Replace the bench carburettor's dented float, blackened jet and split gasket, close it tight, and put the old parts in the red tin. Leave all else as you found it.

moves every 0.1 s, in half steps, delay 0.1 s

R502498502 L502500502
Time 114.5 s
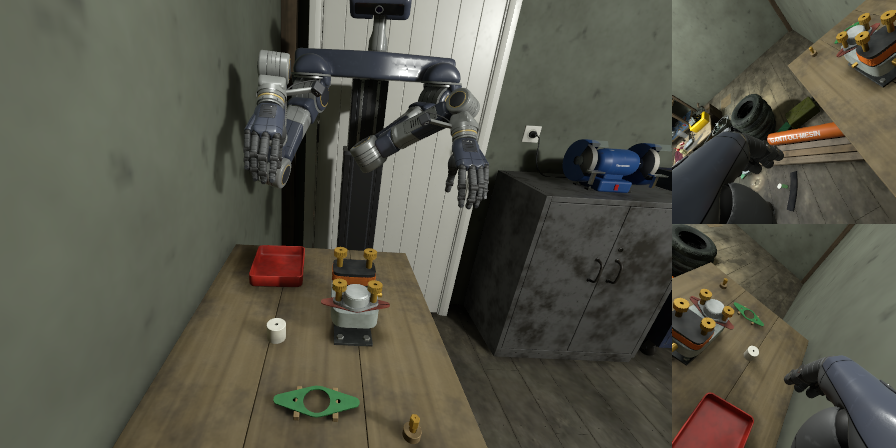C523 R470546427500600500500500400096t515488623i521606624m504606625r487607622l472604602e458562488 L580560446500600500500500600096t515512623i521394624m504394625r487393622l472396602e530549507

hold
Li501500500r500511501l500502501
Li502500500m501500500r500542494l502524507
Lm502500500r502564467l506554496
Li502500500r503552448l507562468
Lr502523455l504538454
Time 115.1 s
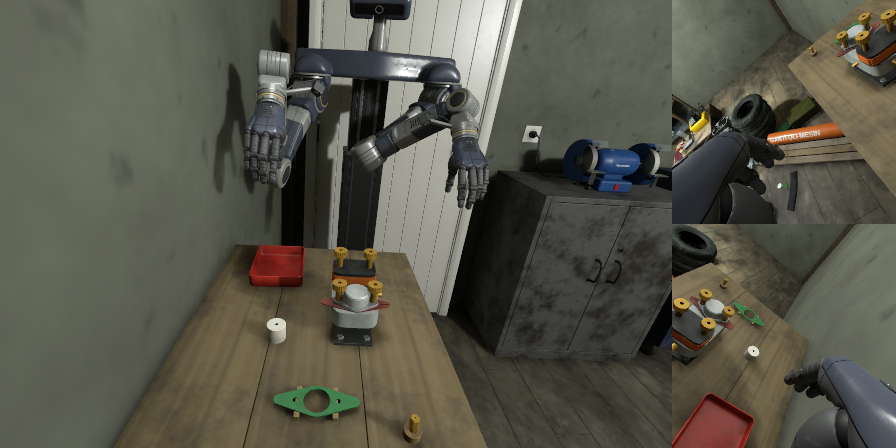C523 R470546427500600501500501400096t515488623i521606624m504606625r487607622l472604602e458561488 L580560446500600500500500600096t515512623i523395624m505394625r488436614l474422609e530549507

Lr501503475l502512463
Ll500499483
Lr500501497
Lr500500498
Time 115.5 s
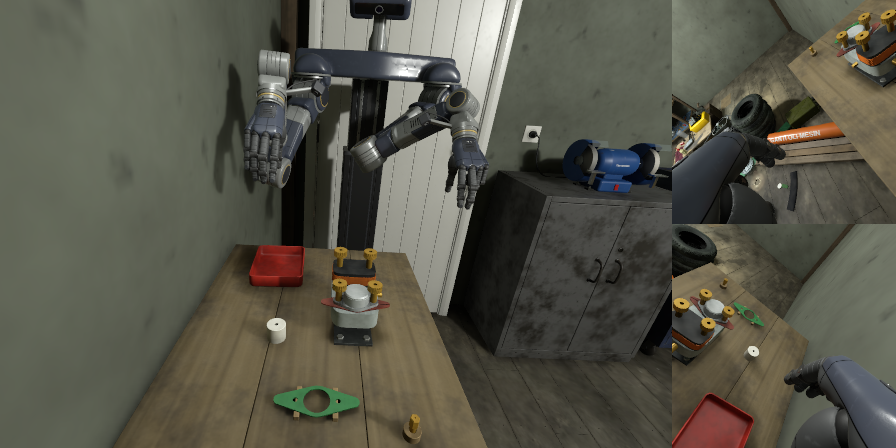C523 R470546427500600500500500400096t515488623i521606624m504606625r487607622l472604602e458561488 L580560446500600500500500600096t515512623i524395624m506394625r490460568l478461562e530549507

Ri501500500r500489501l500498501 Lr500500499l501500499
Ri502500500m501500500r500458494l502476507
Rm502500500r502436467l506446496
Rm502500500r503448447l507438468
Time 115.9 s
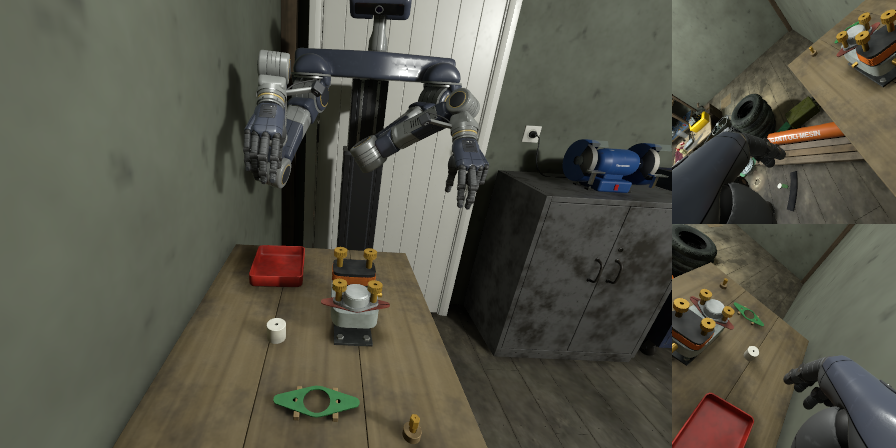C523 R470546427500600500500500400096t515488623i522605624m504606625r487578620l473590608e458561488 L580560446500600500500500600096t515512623i524395624m506394625r490460566l479461560e530549507

Ri501500500r502475456l504462454
Rl502488462
Rl500500484
Rr500501495l501500495
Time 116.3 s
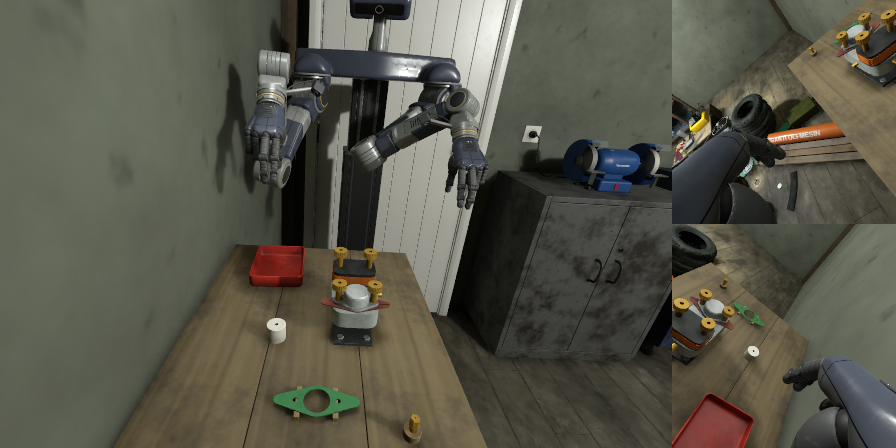C523 R470546427500600500500500400096t515488623i524605624m506606625r490539571l478539563e458561488 L580560446500600500500500600096t515512623i524395624m506394625r490460566l479461560e530549507

R502496502 L502494502
R502486502e500488500 L502486502e500486498
R502472504l500500499e500474502 L500474502e500474502
R502460504e500462502 L500462504e500462502
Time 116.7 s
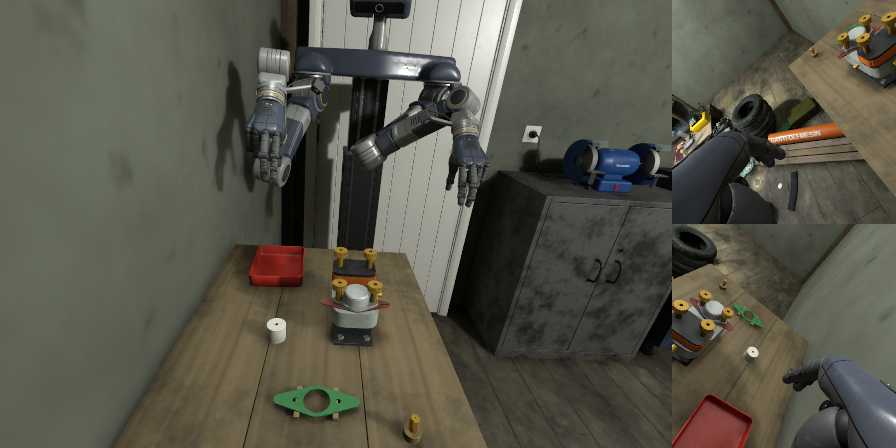C523 R470544427500600501500501400096t515488623i524605624m506606625r490540567l479539560e458560488 L580558445500600500500500600096t515512623i524395624m506394625r490460566l479461560e530548507

R502452504e500456498 L502452504e500456496
R502446502e500452494 L502448502e499452492
R502450502e500452494 L502450502e502454494
R500456502e500458498 L502456502e502458498
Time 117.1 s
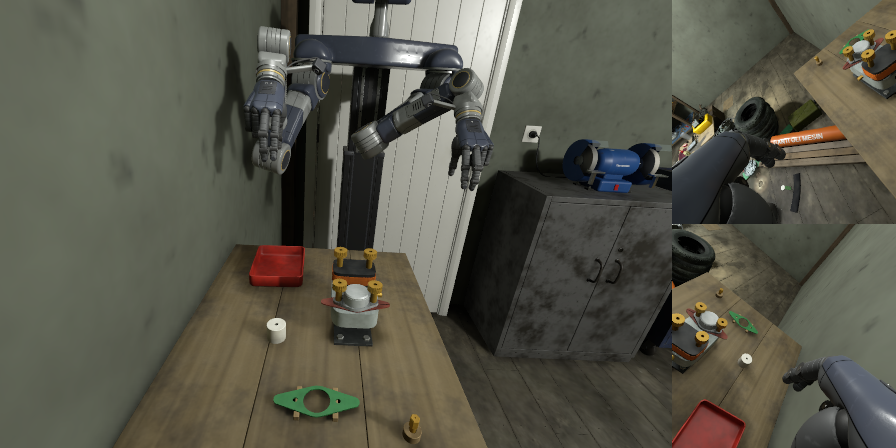C523 R470533427500600500500500400096t515488623i524605624m506606625r490540566l479539560e458551487 L580547446500600500500500600096t515512623i524395624m506394625r490460566l479461560e530539506

R500458502e500460500 L502460502e500460500
R502458504e500460500 L502460504e500460500
R502458504e500460500 L502458504e500458498
R502458502e500460500 L502458502e500460498
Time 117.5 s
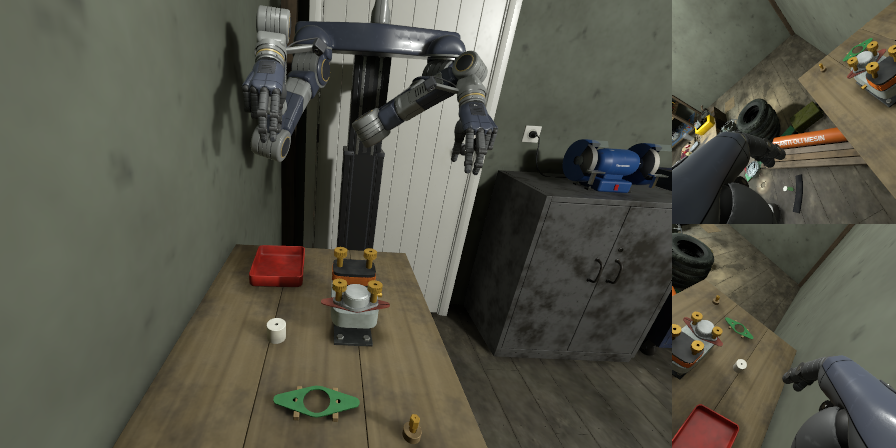C523 R470524427500600500500500400096t515488623i524605624m506606625r490540566l479539560e458541487 L580538446500600500500500600096t515512623i524395624m506394625r490460566l479461560e530530506

R502460502e500460500 L502460502e502460500
R502458502e500460500 L502460502e500460500
R502458504e500460500 L502460502e500460500
R502458504e500460500 L502460502e500460500
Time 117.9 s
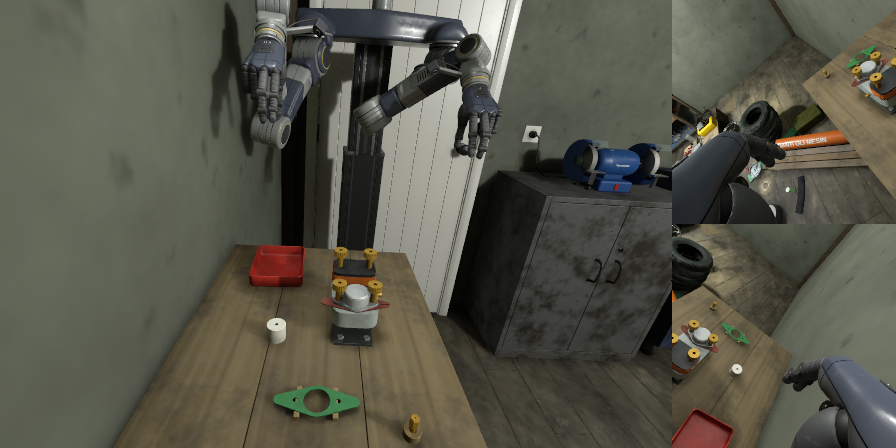C523 R470515427500600500500500400096t515488623i524605624m506606625r490540566l479539560e458532487 L580529445500600500500500600096t515512623i524395624m506394625r490460566l479461560e530521506

R502460502e502460502 L502460504e500460500
R502464502e502464504 L502464504e500462504
R502474504e503470508 L502474502e501470508
R502484504e500484506 L502486502e500484504
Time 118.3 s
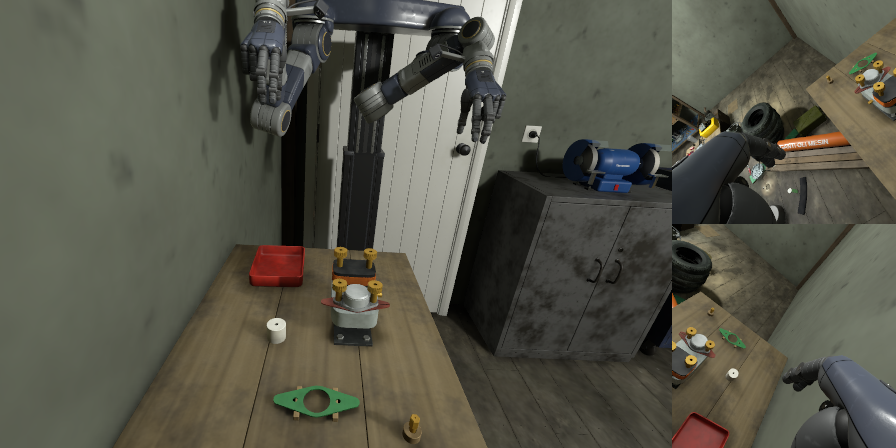C523 R470508427500600501500501400096t515488623i524605624m506606625r490540566l479539560e458524487 L580521446500600500500500600096t515512623i524395624m506394625r490460566l479461560e530512506

R502494502
hold
hold
hold
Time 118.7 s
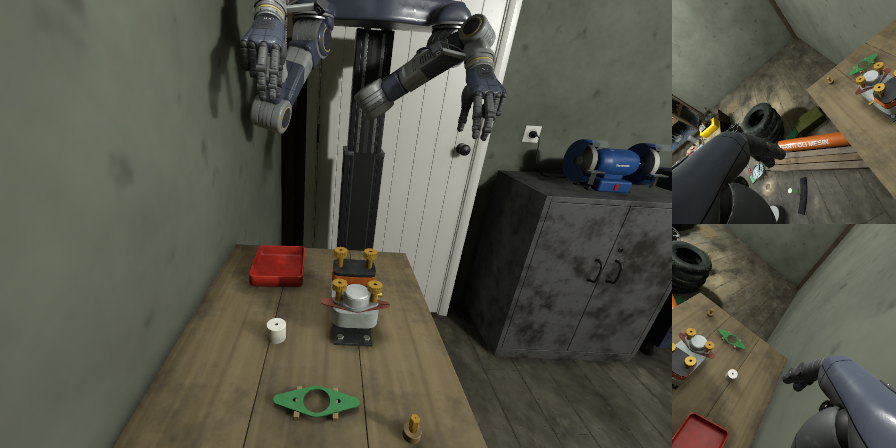C523 R470507427500600500500500400096t515488623i524605624m506606625r490540566l479539560e458522488 L580520445500600500500500600096t515512623i524395624m506394625r490460566l479461560e530510507

hold
B501503498
B502511491
B504523483
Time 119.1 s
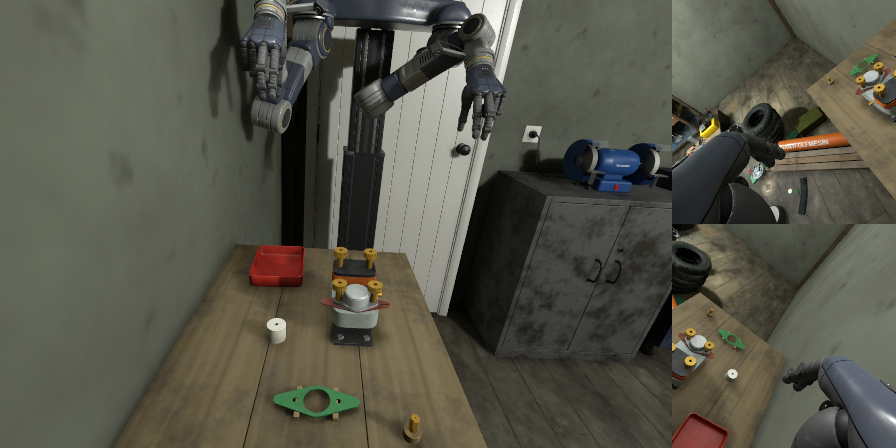C523 R470507427500600500500500400096t515488623i524605624m506606625r490540566l479539560e459522488 L580520445500600500500500600096t515512623i524395624m506394625r490460566l479461560e531510507

B507534475
B510544468
B511551462
B513557457
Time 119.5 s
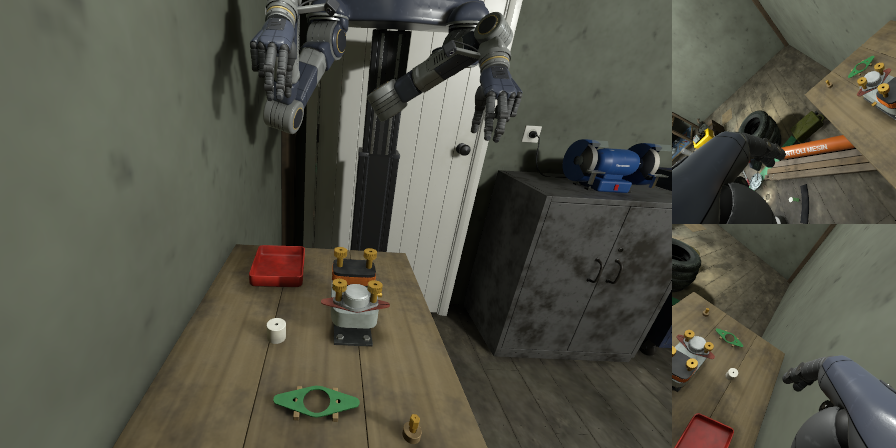C523 R475506429500600500491500400096t515488623i524605624m506606625r490540566l479539560e468522490 L587520438500600500509500600096t515512623i524395624m506394625r490460566l479461560e541510504

B514561454
B515563452
B514562452
B514560454
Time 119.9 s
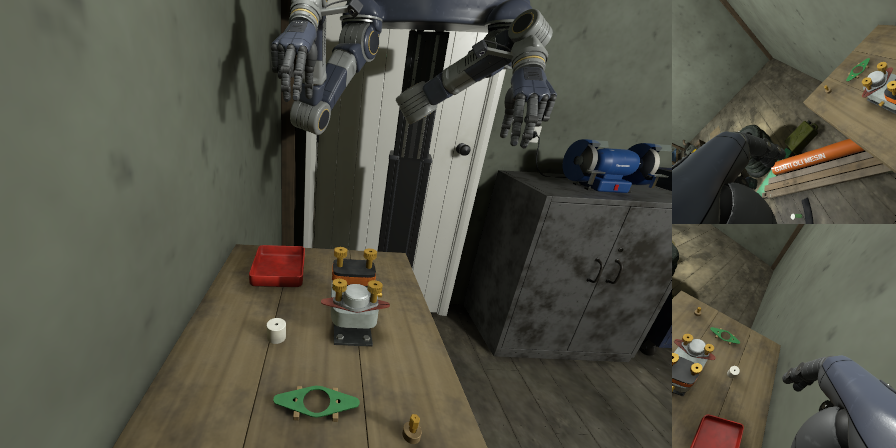C523 R484506432500600500477500403096t515488623i524605624m506606625r490540566l479539560e485522494 L596520425500600500523500597096t515512623i524395624m506394625r490460566l479461560e559510497

B513556457
B511550462
B509542468
B507533475
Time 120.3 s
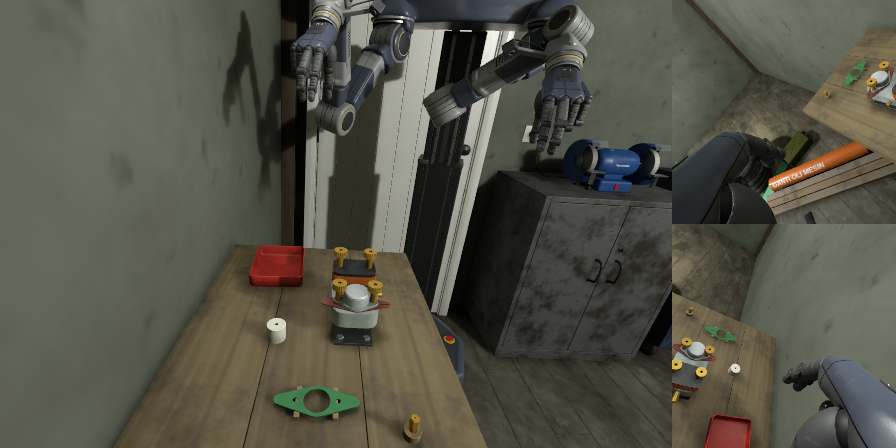C523 R493506433500600501465500406096t515488623i524605624m506606625r490540566l479539560e502522495 L603521412500600500535500594096t515512623i524395624m506394625r490460566l479461560e576510488

B504523483
B502511491
B501504496
B503506493
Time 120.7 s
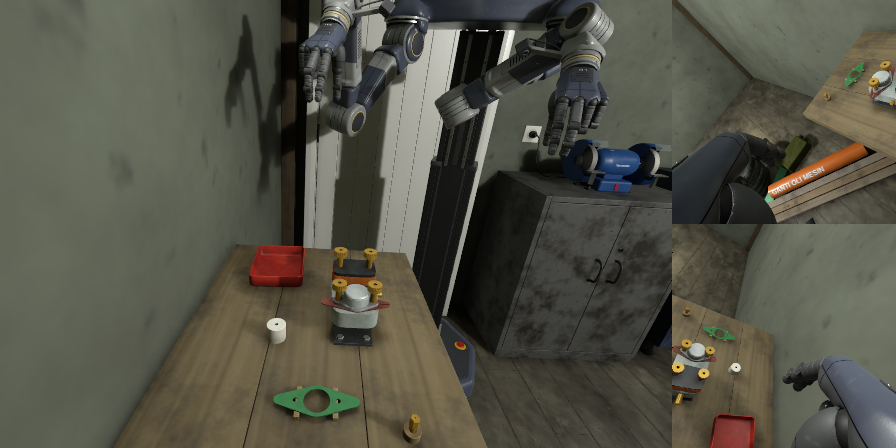C523 R496506433500600501461500408096t515488623i524605624m506606625r490540566l479539560e509522495 L605520407500600500539500592096t515512623i524395624m506394625r490460566l479461560e582510484

L496498504 B506513485
B510520477
B513526471
B516532464
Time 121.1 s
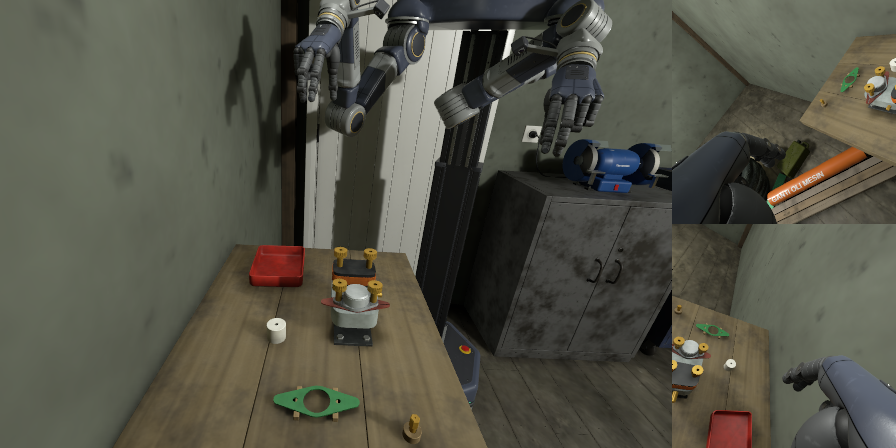C523 R494507435501600500456500410096t515488623i524605624m506606625r490540566l479539560e511522494 L601520403501600500544500590096t515512623i524395624m506394625r490460566l479461560e584510481

B519537457
B522541451
B524545446
B527550441
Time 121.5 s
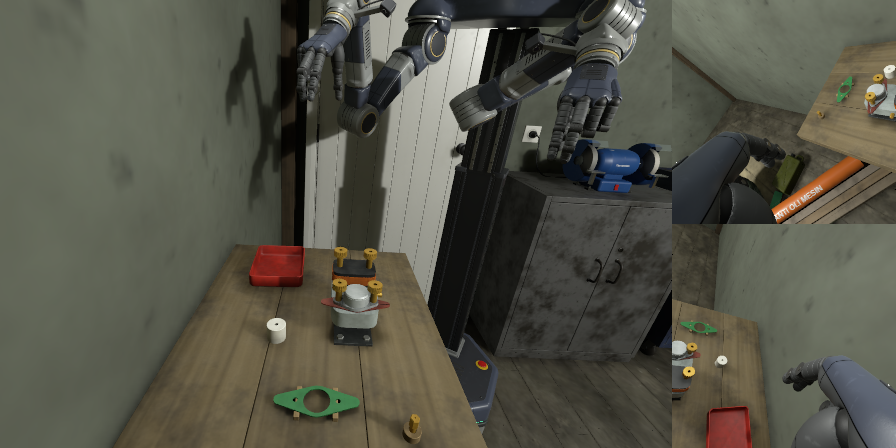C523 R495506435500600500445500417096t515488623i524605624m506606625r490540566l479539560e518522493 L597520389500600500556500583096t515512623i524395624m506394625r490460566l479461560e589510470

B529554436
B531556432
B532558430
B534561428
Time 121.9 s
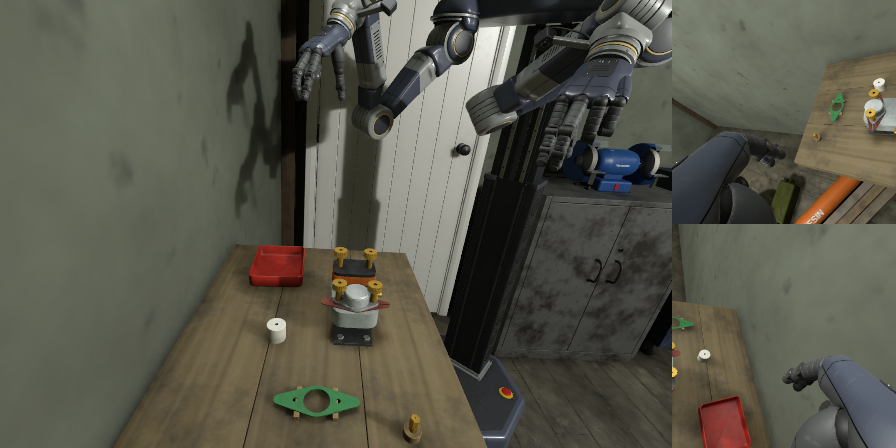C523 R495506437500600500429500430096t515488623i524605624m506606625r490540566l479539560e529522489 L585520372500600500571500570096t515512623i524395624m506394625r490460566l479461560e593510453

B535562426
B535562425
B534562425
B534562426
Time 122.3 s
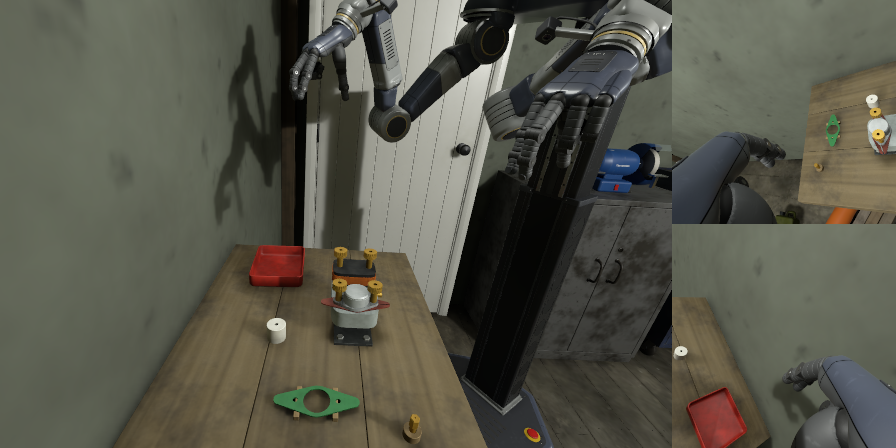C523 R494507439500600500415500447096t515488623i524605624m506606625r490540566l479539560e539522482 L568520355500600500585500553096t515512623i524395624m506394625r490460566l479461560e594510432

B534561428
B533559430
B531556433
B529553436
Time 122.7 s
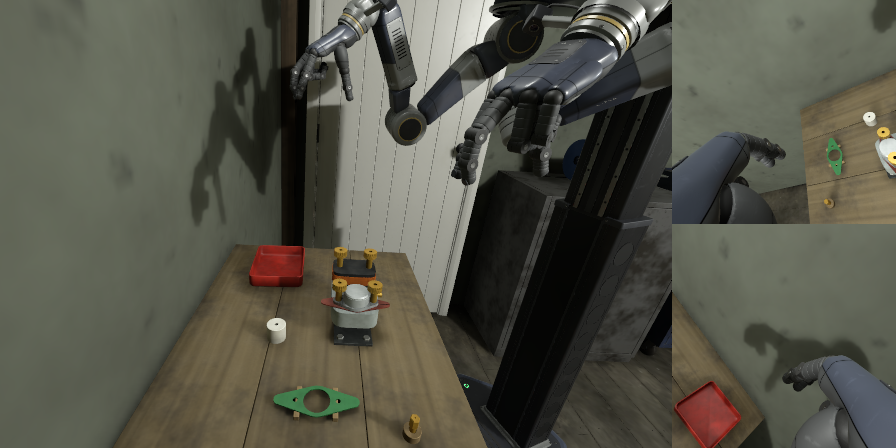C523 R495506441500600500406500467096t515488623i524605624m506606625r490540566l479539560e548522473 L549520343500600500595500533096t515512623i524395624m506394625r490460566l479461560e591510412

B527549441
B524545446
B521541451
B518536457
